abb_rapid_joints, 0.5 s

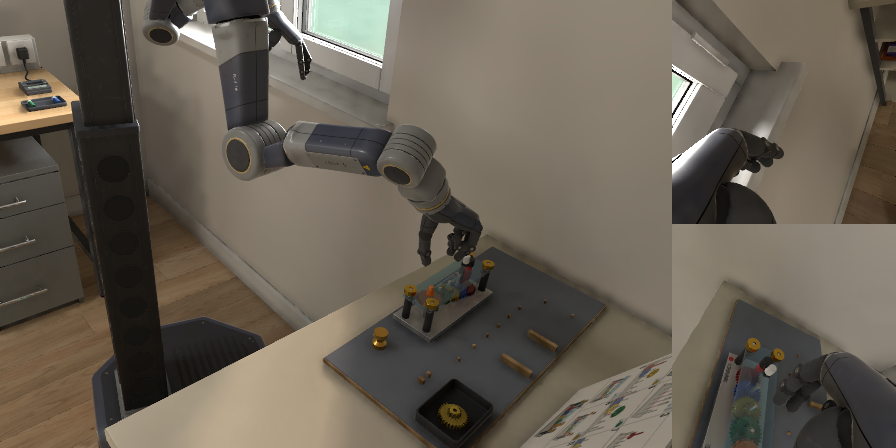R joints 72 20 -10 83 37 -86 -62, 357 -525 145, 1 0 -100, 100 5 1, 42, tips 15 18 124, 24 75 126, 6 77 126, -10 40 66, -22 39 60. L joints -92 -39 77 137 34 -93 19, 315 177 253, -16 6 -98, -92 34 17, 96, tips 15 12 123, 21 -106 124, 4 -106 125, -13 -107 122, -28 -104 102. Torso joints 732. Base. Camera -163 -1142 671, 39 76 -53, 91 -41 8
T_ROB_R: MoveAbsJ [71.5,20.1,-9.5,83.2,36.9,-85.6,-61.9], vmax, fine, tool0;
T_ROB_R: g_MoveTo 42.4;
T_ROB_R: Set_thumb [15.4,18.5,124.5];
T_ROB_R: Set_index [23.6,74.6,125.7];
T_ROB_R: Set_middle [5.9,77.1,125.6];
T_ROB_R: Set_ring [-9.8,40.0,66.0];
T_ROB_R: Set_little [-21.6,38.8,59.5];
T_ROB_L: MoveAbsJ [-91.7,-38.6,77.4,136.8,34.0,-93.1,19.4], vmax, fine, tool0;
T_ROB_L: g_MoveTo 96.0;
T_ROB_L: Set_thumb [15.0,12.1,123.1];
T_ROB_L: Set_index [21.1,-105.7,124.2];
T_ROB_L: Set_middle [4.0,-106.2,125.3];
T_ROB_L: Set_ring [-12.5,-106.9,121.6];
T_ROB_L: Set_little [-28.1,-104.4,102.2];
Set_torso [732.5];
Set_base [0.0,0.0,0.0];

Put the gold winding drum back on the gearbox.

T_ROB_R: MoveAbsJ [77.7,12.9,-3.5,91.9,32.1,-84.1,-55.9], vmax, fine, tool0;
T_ROB_R: g_MoveTo 27.9;
T_ROB_R: Set_thumb [15.4,24.0,124.0];
T_ROB_R: Set_index [23.6,68.9,125.2];
T_ROB_R: Set_middle [5.9,69.8,125.1];
T_ROB_R: Set_ring [-10.1,40.1,66.0];
T_ROB_R: Set_little [-21.4,38.8,59.5];
